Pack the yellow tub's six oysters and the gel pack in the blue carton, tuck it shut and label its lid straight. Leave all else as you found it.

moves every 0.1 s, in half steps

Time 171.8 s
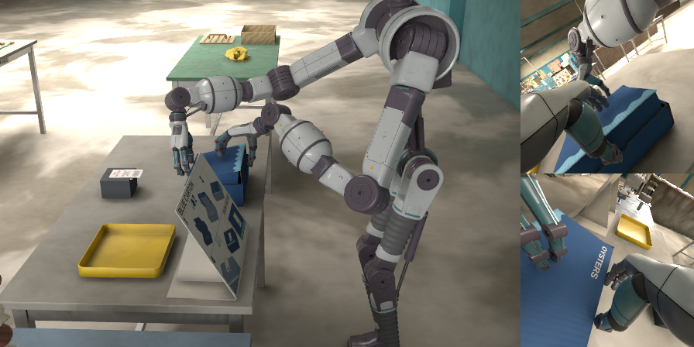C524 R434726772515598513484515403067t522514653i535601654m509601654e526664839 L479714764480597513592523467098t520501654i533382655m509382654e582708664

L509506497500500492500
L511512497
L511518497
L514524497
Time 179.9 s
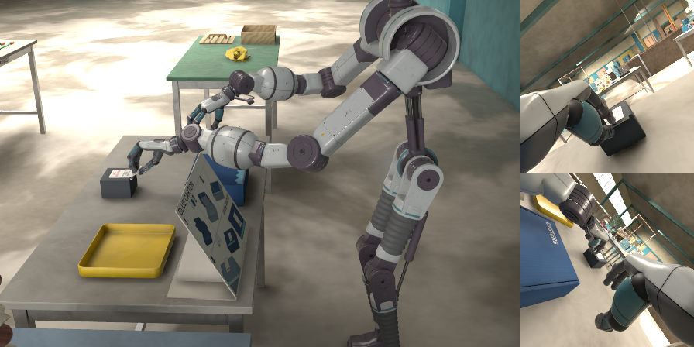C524 R445709822463593502423471443066t522515653i534601655m509601654e582678892 L389724761447585501584553498001t522455653i534433656m509432654e540688701

hold
hold
L499492501
L496478501
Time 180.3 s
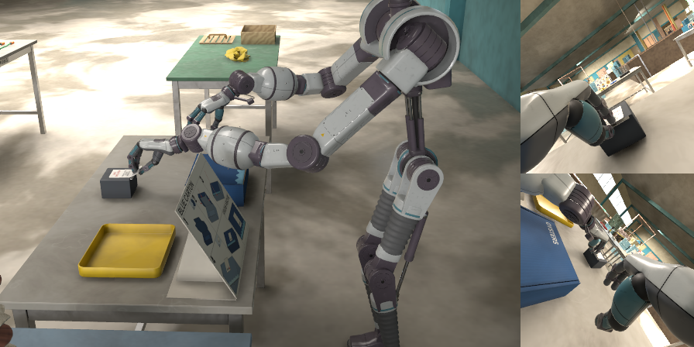C524 R445709822463593502423471443066t522515653i534601655m509601654e582678892 L389723761447585501585553498001t522455653i534434656m508433653e540688701

L493466501
L493460501t501494498i499508497m500502500
L491458503
L487458501t500495499i499504499
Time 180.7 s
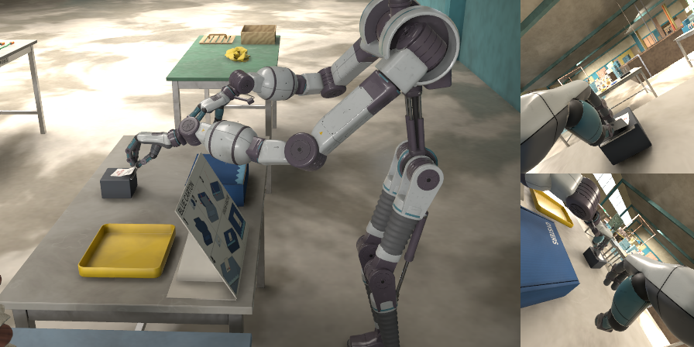C524 R445708822463593502423471443066t522515653i534601655m509601654e582678893 L387716761447585501585553498000t522453652i534438654m509434654e537686701

L483454500i499503499m500503499
L483450500
L483444500t500493498
L483442500e476470493
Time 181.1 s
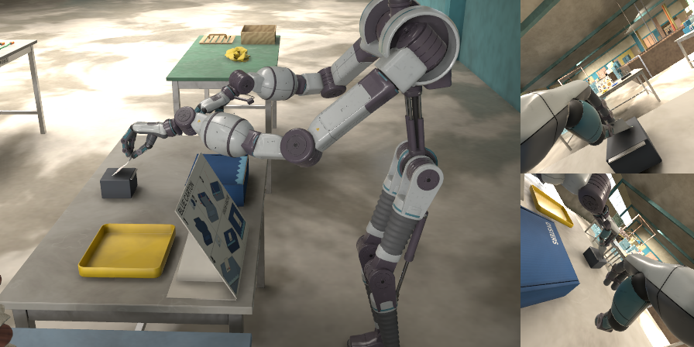C524 R445708822463593502423471443066t522515653i534601655m509601654e582678893 L384707761447585501585553498000t522453652i534438654m509434654e534682700

L484446501
L489458500
L494482500
L497492500
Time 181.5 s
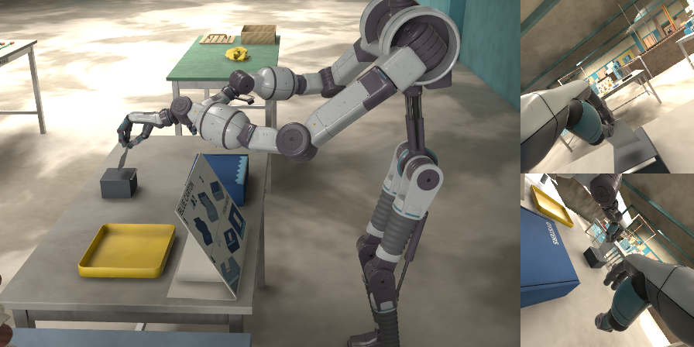C524 R445709822463593502423471443066t522515653i534601655m509601654e582678892 L382698762447585501585553498000t522453652i534437654m509434654e530678700

hold
hold
hold
L511488500500502500500
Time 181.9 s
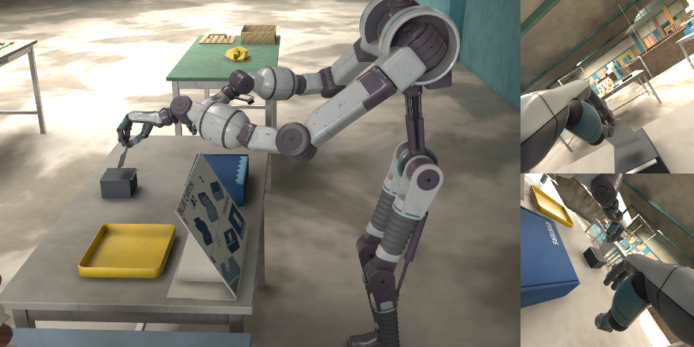C524 R445708822463593502423471443066t522515653i534601655m509601654e582678892 L381698762447585501585553498000t522453652i534437654m509434654e530678700

L528476503
L562478504
L593488507500500503500
L613498510e564566460
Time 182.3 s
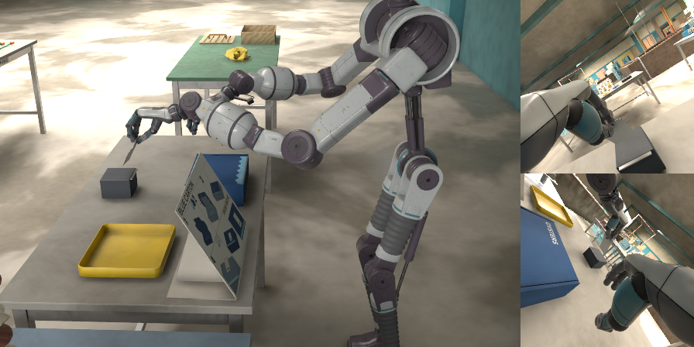C524 R445709822463593502423471443066t522515653i534601655m509601654e582678892 L392694762446584502584554497000t522453652i534437654m509434654e537684695

L617498512500498503500i499504499m500504498e567562463
L619496513500500503500e564552463
L617496515500502503500e559542457
L619494516501502504500e557538459
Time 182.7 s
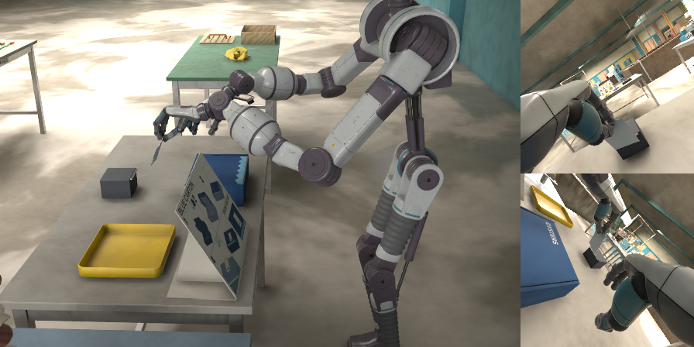C524 R445708822463593502423471443066t522515653i534601655m509601654e582678893 L416693765444583502583556497000t522453652i534437655m509434653e550695686

L619496516501502504500e561540469
L620496515500502506500e565542476
L619494513500502506500e567538480
L617498512500502506500e568538481
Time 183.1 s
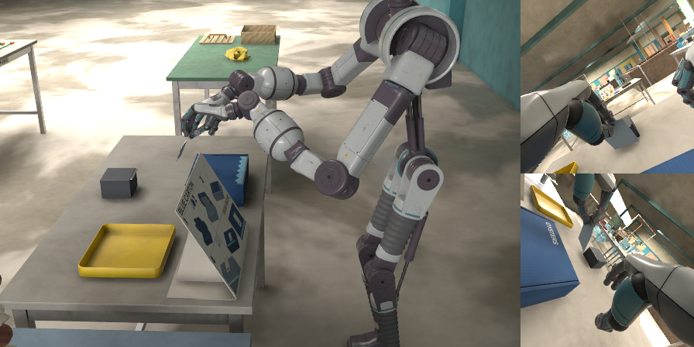C524 R445708822463593502423471443066t522515653i534601655m509601654e582678893 L440691768440580503580560497000t522453652i534437655m509434653e563704680

L612500509500500506500e570534483
L595508509500500506500
L573514507500500506500
L544526505499502504500
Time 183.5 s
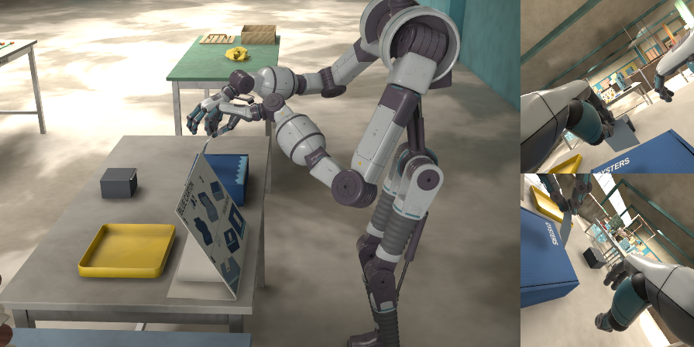C524 R445708822463593502423471443066t522515653i534601655m509601654e582678892 L459692769437577504577563496000t522453652i534437655m509434653e576710677

L520534503
L503522500
L500510500500500500500
hold
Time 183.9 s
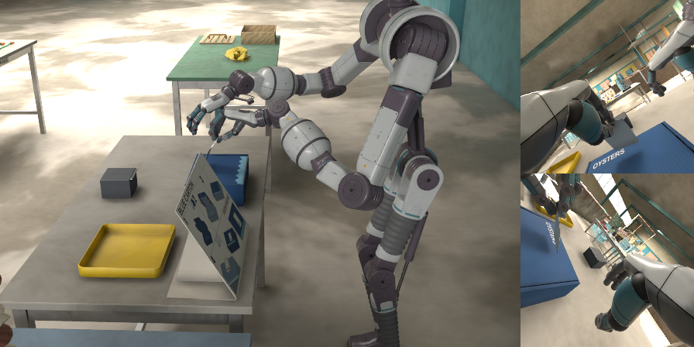C524 R445708822463593502423471443066t522515653i534601655m509601654e582678892 L462696770436577504577564495000t522453652i534437655m509434653e580711676

hold
L503508500504496501500
L504516499508492503500
L507526499513488504500e534518520
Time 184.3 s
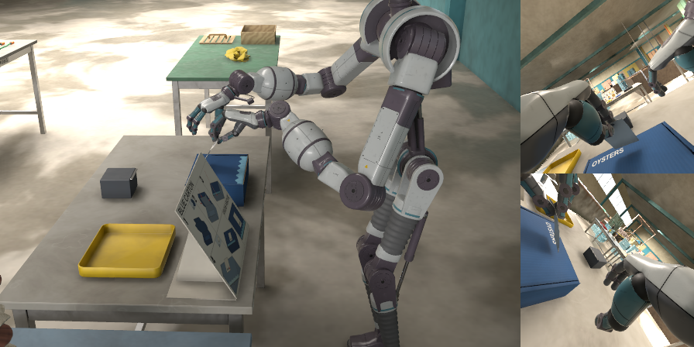C524 R445709822463593502423471443066t522515653i534601655m509601654e582678892 L462698769435576504576565499000t522453652i534437655m509434653e582713678

L509526497514486506500e536518523
L513528499510488504500e536516518
L518524499506494503500e532512508
L521524499e528508498
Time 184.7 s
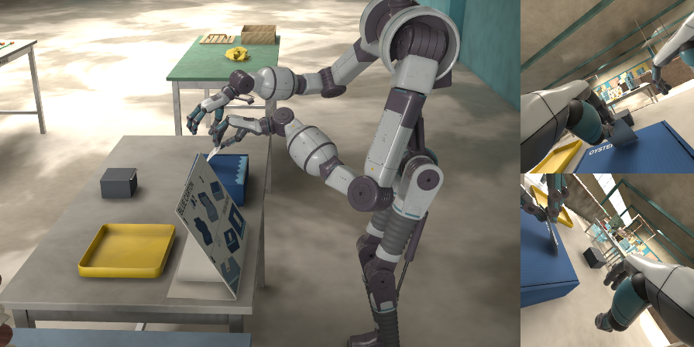C524 R445708822463593502423471443066t522515653i534601655m509601654e582678892 L464702769433574505574566509000t522453652i534437655m509434653e589716681

L523526498t501493498e527508493
L523524498e524506493
L521524499e521504493
L518526499e520504495
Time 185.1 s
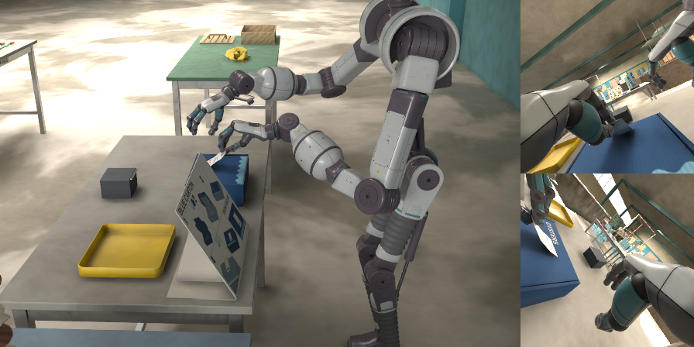C524 R445708822463593502423471443066t522515653i534601655m509601654e582678892 L469708769433574505574567510000t522453652i534437655m509434653e594717680

L516528499e518504496
L513530499500498494500e513502499
L508526500499500490500e503500503
L503520500499500487500e494498506
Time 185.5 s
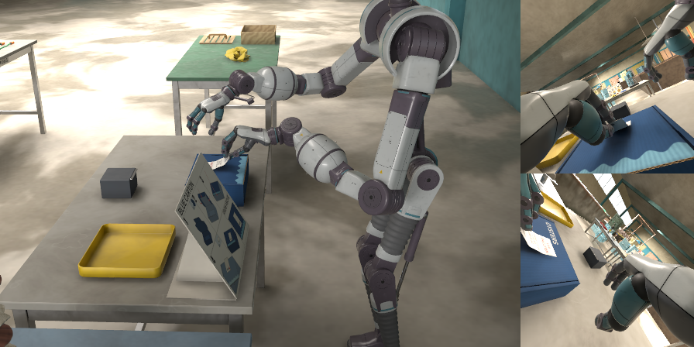C524 R445708822463593502423471443066t522515653i534601655m509601654e582678893 L472713769435576504576565510000t522453652i534437655m509434653e597717679

L500520500499500484500
hold
L500500500
hold
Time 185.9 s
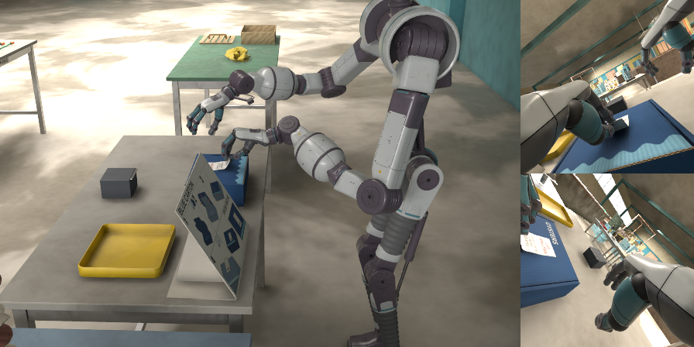C524 R445708822463593502423471443066t522515653i534601655m509601654e582678892 L472716769440580504580559509000t522453652i534437655m509434653e596717680

hold
hold
L497498500499500496500t500496499i499502499m500502499
L494498500499500493500t501500500i500501500m500501500
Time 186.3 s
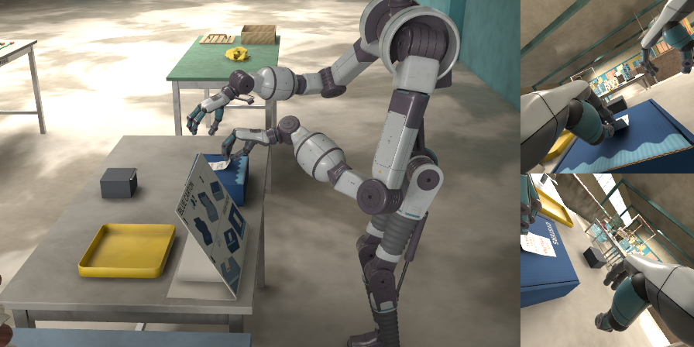C524 R445708822463593502423471443066t522515653i534601655m509601654e582678892 L472716769441581504581559509000t522453652i534437655m509434653e596717680

L489496500500500489500t500501500i500499500m500499500
L489498500500500483500i500499500
L487496498499500479500t500501500i500497501m500498500
L487498498498500474500t500501500i501493502m500498500
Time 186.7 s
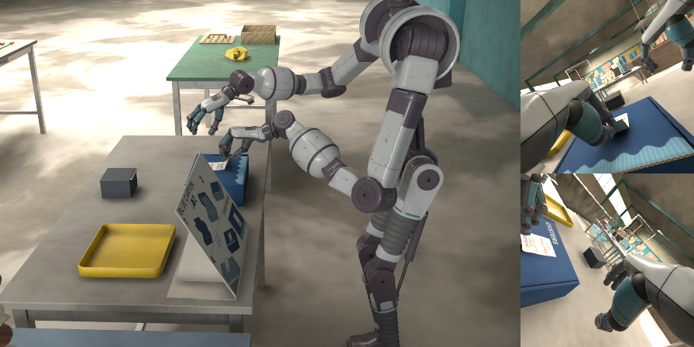C524 R445708822463593502423471443066t522515653i534601655m509601654e582678892 L471716769448585504585551509000t522455653i533439655m509434653e591716682

L484498498498500472500t500504500i501492500m500494500e450488518
L484500501498500469500t499510500i499493498m500491501e432478507
L483502500498500466500t499515500i499490498m500488501e417466497
L482502498498500463500t499519499i500487499m500487500e410458493
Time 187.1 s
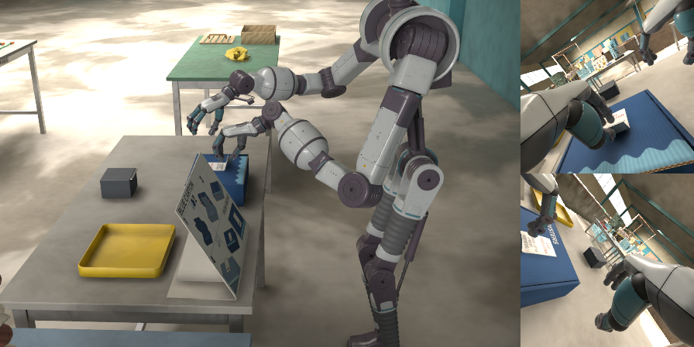C524 R445709822463593502423471443066t522515653i534601655m509601654e582678893 L469716769466594502594534509012t522461653i533431654m509426654e579712684

L482504498498500463500t499520499i501482501m500488500e414456497
L482506498498500463500t499520498i501483500m500488500e425464509
L482506501498500463500t499516499i500488501e430462512
L482506501499500465500i500494500m500495500e429458504
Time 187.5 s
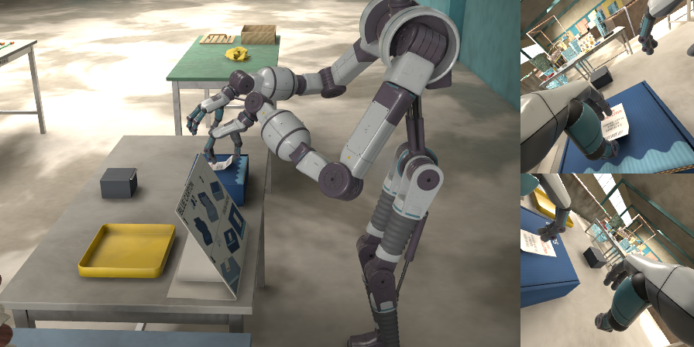C524 R445709822463593502423471443066t522515653i534601655m509601654e582678892 L466717768491600501599509508053t521485652i534411654m509411654e563705684

L483504500498500469500t500503500e429452496
L484510498499500470500t501498500e438456496
L486508500499500473500t501495501e452464505
L487504498499500476500t500494501e457466505
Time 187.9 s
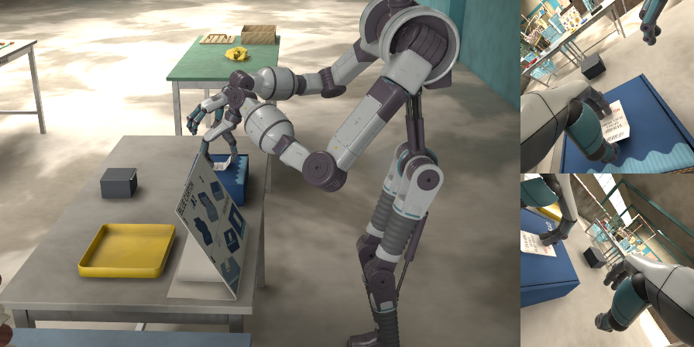C524 R445708822463593502423471443066t522515653i534601655m509601654e582678892 L464719768515599499599485508060t521489652i534408654m509408654e551696684

L492506500499500479500t500493501e463470502
L494506500499500484500t500491500i500505499m499505499e470474498
L499508499499500490500t501479498i499510498m499511497
Lt502469495i499515497m499515495
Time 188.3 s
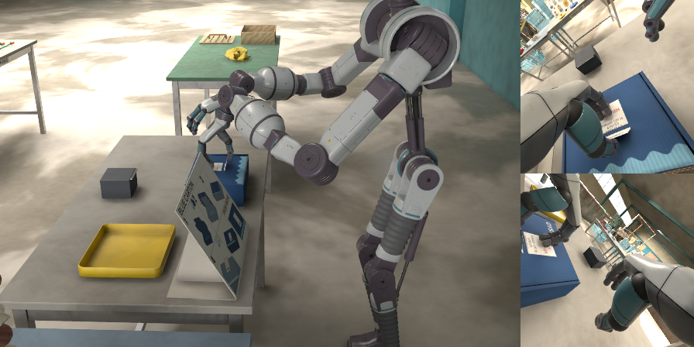C524 R445709822463593502423471443066t522515653i534601655m509601654e582678892 L463719769526597499596474508047t522480652i533413653m509413653e544691685

Lt501476496i499510498m500509497
L499508499t498508503i501490502m501490503
Lt496522505
Lt496526505
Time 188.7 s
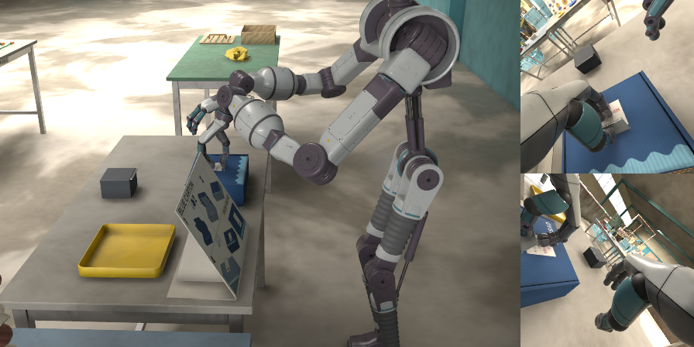C524 R445709822463593502423471443066t522515653i534601655m509601654e582678893 L462720769527596499596474508025t524461650i533416653m509415653e544690685

Lt496521503i500495501m500496501
Lt497512501
L503512497
L503514497t498502499
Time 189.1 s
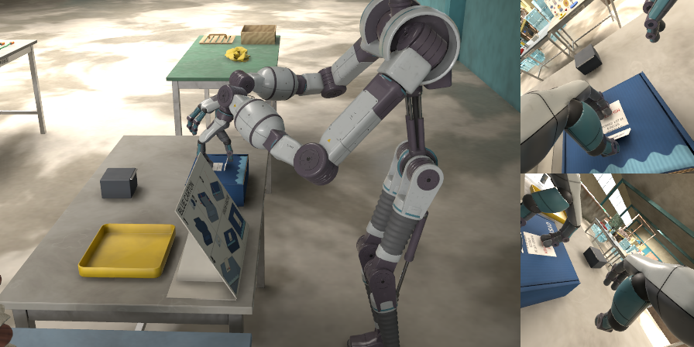C524 R445709822463593502423471443066t522515653i534601655m509601654e582678892 L462719769525597499596475508056t521485655i534410654m509408654e544691685

L504516499t499499499i500497501
Lt499496499i500496501
Lt499495499
Lt499494499i500495501
